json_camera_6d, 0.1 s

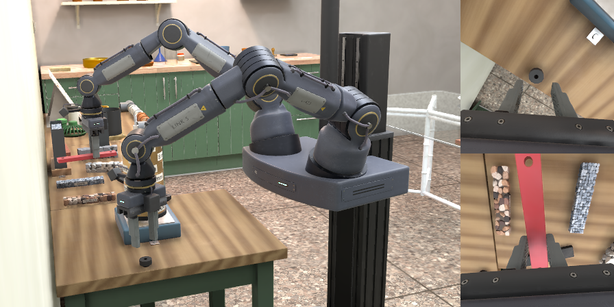R -442 -2 1825, 2 97 26, -45 -22 87, 27. L -200 198 1306, 2 97 25, 66 -20 73, 43. Base. Camera 589, -2 -97 -25
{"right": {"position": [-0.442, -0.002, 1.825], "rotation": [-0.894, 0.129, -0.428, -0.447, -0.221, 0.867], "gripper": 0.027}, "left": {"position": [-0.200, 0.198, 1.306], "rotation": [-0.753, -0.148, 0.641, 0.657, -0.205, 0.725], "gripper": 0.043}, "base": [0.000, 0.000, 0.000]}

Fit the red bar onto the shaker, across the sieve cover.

{"right": {"position": [-0.420, -0.026, 1.785], "rotation": [-0.808, 0.165, -0.566, -0.589, -0.195, 0.784], "gripper": 0.019}, "left": {"position": [-0.200, 0.198, 1.306], "rotation": [-0.753, -0.149, 0.641, 0.657, -0.205, 0.725], "gripper": 0.043}, "base": [0.000, 0.000, 0.000]}
